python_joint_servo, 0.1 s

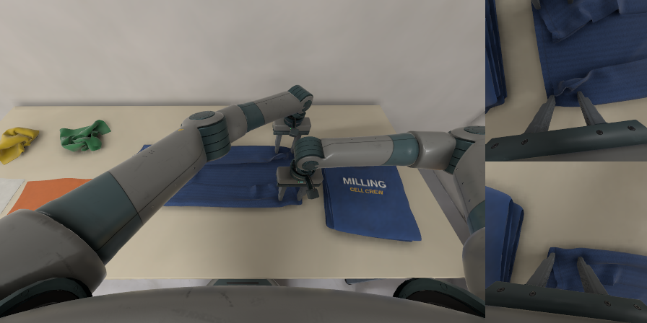R joints 67 41 -99 123 61 -81 86, 440 -172 820, 0 0 -100, 0 100 0, 57. L joints 67 -17 -82 39 65 -82 56, 654 -179 821, 0 0 -100, 1 100 0, 56. Torso joints 777. Base. Head 0 55. Camera 128 -3 1491, 57 0 -82, 0 -100 0
right.servo_j([1.162, 0.715, -1.719, 2.154, 1.071, -1.413, 1.508])
right.gripper.move(0.057)
left.servo_j([1.172, -0.296, -1.428, 0.684, 1.130, -1.429, 0.976])
left.gripper.move(0.056)
torso.move(0.777)
base.move(0.000, 0.000, 0.000)
head.move(0.001, 0.959)

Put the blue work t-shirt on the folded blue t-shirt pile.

right.servo_j([1.160, 0.714, -1.720, 2.153, 1.070, -1.412, 1.507])
left.servo_j([1.171, -0.298, -1.428, 0.675, 1.130, -1.427, 0.970])
left.gripper.move(0.059)
